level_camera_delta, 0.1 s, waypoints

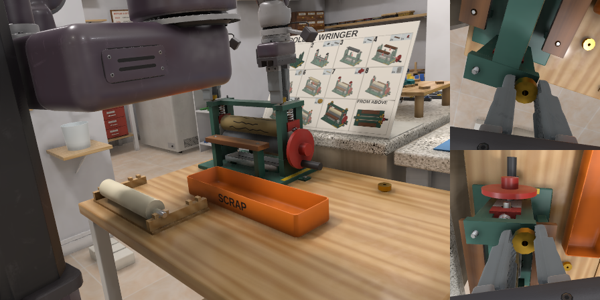R 115 121 879, 0 100 0, -58 0 -82, 24. L -50 121 1068, 0 100 -1, -64 0 -77, 24. Base. Camera 324, -3 26 97, 99 10 0

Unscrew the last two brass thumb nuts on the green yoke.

R501501500501391500476 L500500498499405501476 B501500500
